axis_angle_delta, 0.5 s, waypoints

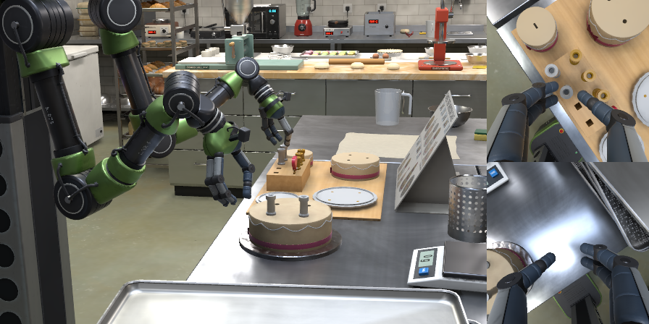R 520 -270 202, 30 -17 -94, -50 -87 0, 37, tips 0 -27 145, 12 27 146, -12 27 146. L 484 497 136, 20 30 -93, 77 -63 -4, 28, tips 0 23 145, 12 -22 147, -12 -22 147. Base. Camera 849 -1681 656, -21 94 -26, 98 21 -2

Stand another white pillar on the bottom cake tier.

right thumb: 0.0 0.0 0.0; index: 0.0 0.0 0.1; middle: 0.0 0.0 0.1
left position: -0.1 0.0 -5.0; rotation: 1.00 -0.05 0.00 0.5; gripper: 2.8; thumb: 0.0 0.1 0.0; index: 0.0 0.1 0.0; middle: 0.0 0.0 0.0
base: 0.0 0.0 0.0
